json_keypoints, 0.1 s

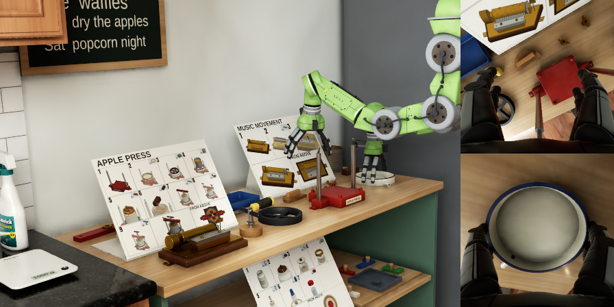R 478 -315 19, 0 0 -100, 4 -100 0, 126, tips 18 -83 142, 18 85 141, -18 85 141, -18 -85 141. L 592 63 182, 19 -18 -96, -70 -71 0, 126, tips 18 74 147, 18 -74 147, -18 -74 147, -18 74 147. Base. Camera -309 2028 592, 52 -83 -19, -85 -52 -4
{"right": {"points": [478.4, -315.0, 138.8, 475.1, -241.7, 19.0, 481.0, -387.7, 18.6], "thumb": [18.5, -82.8, 142.1], "index": [18.4, 84.5, 140.9], "middle": [-18.4, 85.1, 140.6], "ring": [-18.4, -84.7, 140.6]}, "left": {"points": [569.4, 85.4, 297.5, 541.1, 11.2, 181.6, 643.7, 115.2, 182.1], "thumb": [18.4, 74.0, 146.6], "index": [18.4, -74.1, 146.5], "middle": [-18.4, -74.1, 146.5], "ring": [-18.4, 74.1, 146.5]}, "base": [0.0, 0.0, 0.000]}

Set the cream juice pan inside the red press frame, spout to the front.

{"right": {"points": [478.4, -315.2, 137.8, 475.0, -242.1, 17.9, 480.8, -388.1, 17.7], "thumb": [18.5, -48.2, 149.5], "index": [18.4, 28.5, 149.6], "middle": [-18.4, 28.1, 149.3], "ring": [-18.4, -27.5, 149.6]}, "left": {"points": [569.4, 85.2, 297.5, 541.2, 11.0, 181.5, 643.8, 115.0, 182.1]}, "base": [0.0, 0.1, 0.000]}
